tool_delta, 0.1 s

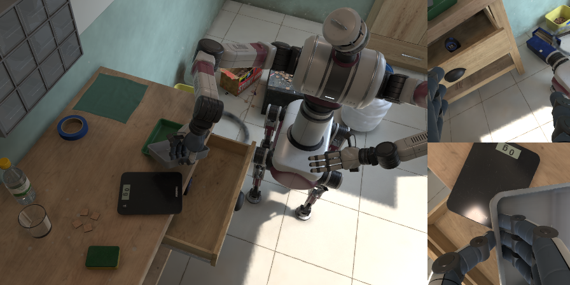R -37 996 704, -34 93 -13, -51 -7 85, 0, tips 0 -9 143, 23 5 146, 0 5 146, -23 5 146. L 489 1084 796, -73 60 33, 63 41 66, 126, tips 0 76 145, 23 -74 147, 0 -74 147, -23 -74 147. Camera 1301, 6 79 62, 100 -8 0

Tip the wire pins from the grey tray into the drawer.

R483478491507509514500t500528482i500483491m500483491r500483491 L500500500
